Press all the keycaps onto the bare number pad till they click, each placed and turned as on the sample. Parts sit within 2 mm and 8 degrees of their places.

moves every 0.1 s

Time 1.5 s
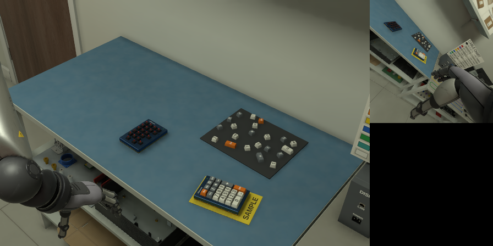C538 R459663383500600500578500563081t513490603i518589604m503590605r489590602e406582419

R499499501
Rm500499500
Ri498500500m500484499r500491501
Ri496500500m500463488r500464495
Ri496500500m501453468r502446473
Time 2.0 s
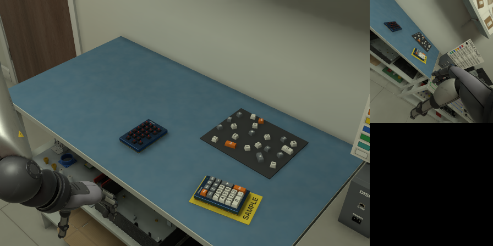C538 R459663383500600500578500563074t513490603i515589604m503563600r489566601e406582419

Ri497500500m502464463r502456456
Rm502483472r502479460
Rm501496488
Rm500499494
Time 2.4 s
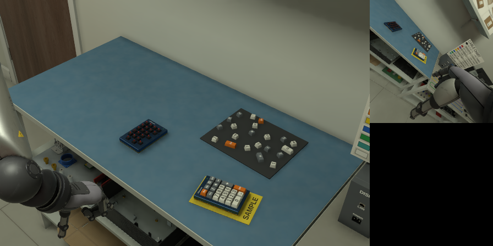C538 R459663383500600500578500563061t513489603i513589604m505537566r491533557e406582419

Rm500500496r500501497
R499502501
R499507501e501508499
R499515501e500516500
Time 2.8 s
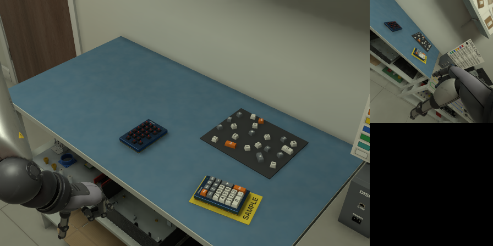C538 R458665383500600500578500563061t513489603i513589604m505537562r491534555e406583419

R500524501e501524499
R500531501e502528498
R500533501e503530498
R499532500e502530499
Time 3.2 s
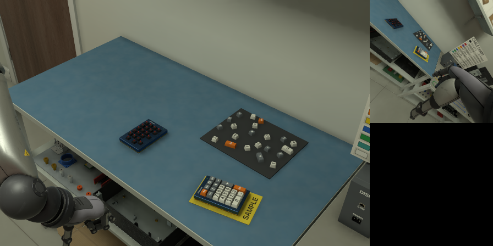C538 R459674383500600500578500562061t513489603i513589604m505537562r491534555e407590419

R499531500e501530499
R499529501e500530500
R499529501e500530500
R499528501e500530500
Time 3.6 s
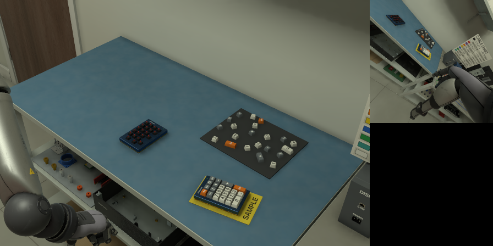C538 R459684383500600500578500562061t513489603i513589604m505537562r491534555e407600418

R499529501e500530500
R499528501e500530500
R499525501e498529501
R499518501e497524502
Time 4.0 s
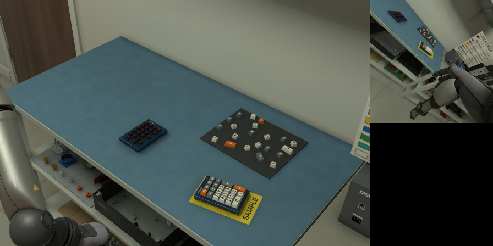C538 R458692383500600500578500563061t513489603i513589604m505537562r491534555e407609419

hold
hold
hold
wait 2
B500498503
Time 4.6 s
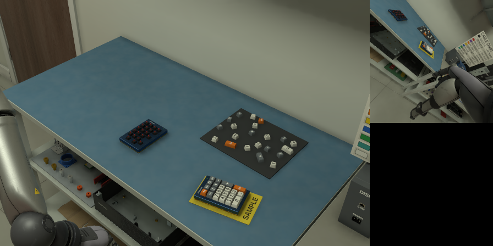C538 R458694383500600500578500563061t513489603i513589604m505537562r491534555e406613419

B500495509
B501491517
B501487525
B501482533
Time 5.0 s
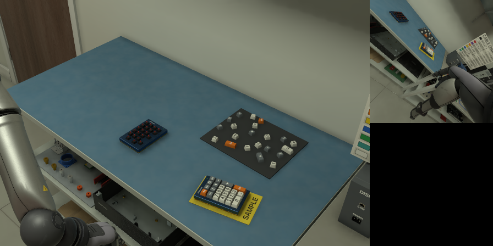C538 R462694386500600500575500566061t513489603i513589604m505537562r491534555e409613420

B501478540
R500500500 B502474547
B503471553
B503468560
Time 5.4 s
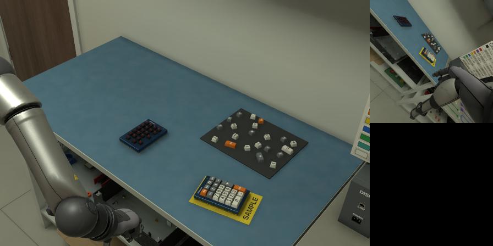C538 R473694396500600500566500575061t513489603i513589604m505537562r491534555e416613422

B503465566
B504462571
B505460575
B505458579
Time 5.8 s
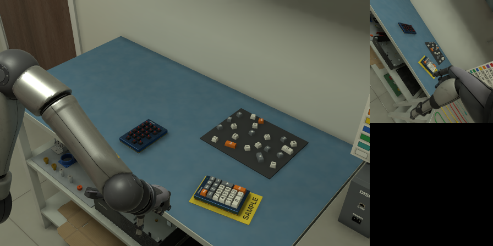C538 R487694413500600500550500587061t513489603i513589604m505537562r491534555e426613427

B505456582
B505454585
B505453587
B505453588
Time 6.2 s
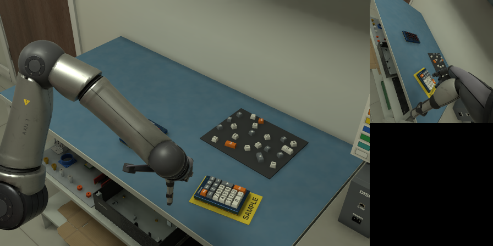C538 R500694437500600500527500596061t513489603i513589604m505537562r491534555e436613436

B506453588
B506453588
B506453587
B505454585
